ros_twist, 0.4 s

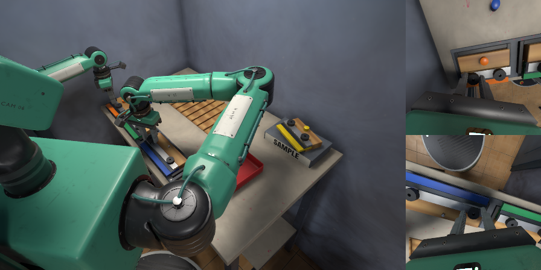R 457 17 57, 0 0 -100, 20 98 0, 36. L 687 295 54, 0 0 -100, -87 -50 0, 27. Base. Camera -114 -359 652, 70 21 -68, 21 -97 -9

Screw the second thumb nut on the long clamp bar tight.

right_twist: {linear: {x: 0.000, y: 0.001, z: -0.001}, angular: {x: 0.00, y: 0.00, z: 2.20}}
right_gripper: {position: 0.036}
left_twist: {linear: {x: -0.001, y: 0.001, z: 0.000}, angular: {x: 0.00, y: 0.00, z: -0.59}}
left_gripper: {position: 0.042}
cmd_vel: {linear: {x: 0.000, y: 0.000}, angular: {z: 0.000}}
